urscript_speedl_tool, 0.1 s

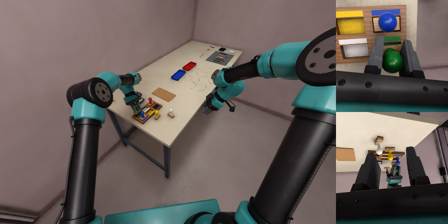R 215 522 534, -48 87 8, -15 0 -99, 43. L -210 622 634, 34 86 -37, -74 0 -67, 26. Camera 703, 0 72 70, 100 0 0

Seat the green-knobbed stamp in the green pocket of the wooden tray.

speedl(in_tool([0.000, 0.000, 0.000, 0.00, 0.00, 0.00]), a=5) # right
rq_move(138) # right
speedl(in_tool([-0.013, 0.000, 0.023, 0.00, 0.00, 0.00]), a=5) # left
rq_move(222) # left
